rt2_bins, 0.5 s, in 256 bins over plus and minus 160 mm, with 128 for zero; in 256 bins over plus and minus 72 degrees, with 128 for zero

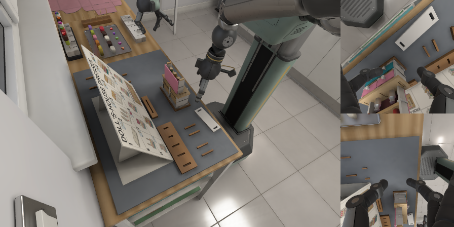R 461 -260 1004, -1 1 -100, -100 -1 1, 36, tips 0 -28 145, 23 102 129, 0 26 147, -23 102 129. L 395 87 913, 19 1 -98, 66 74 13, 65, tips 0 49 145, 23 -103 129, 0 -34 135, -23 -102 129. Base. Camera 761 483 1471, -30 -50 -81, -89 46 5

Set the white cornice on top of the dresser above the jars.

0 128 128 128 128 128 128 183 128 128 128 128 128 128 128 128 128 128 128 128 125 168 99 131 140 88 151 128 121 120 128 128 128 128 130 125 128 128 128 128 128 128
